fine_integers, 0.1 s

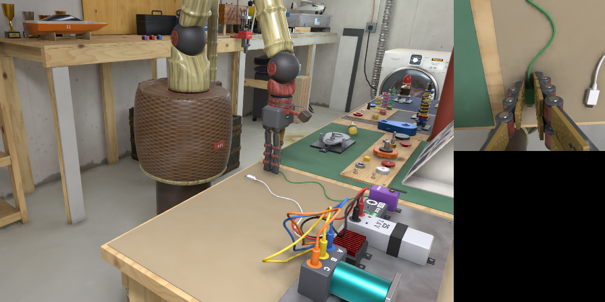R 531 -133 21, -2 2 -100, 5 -100 -3, 13. Base. Camera 1047 -957 418, -60 72 -35, 75 65 4
53150,-13254,2066,-31151,-766,368,1253,0,0,0

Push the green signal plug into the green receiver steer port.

53523,-13345,3461,-30038,-1225,-964,0,2,1,1
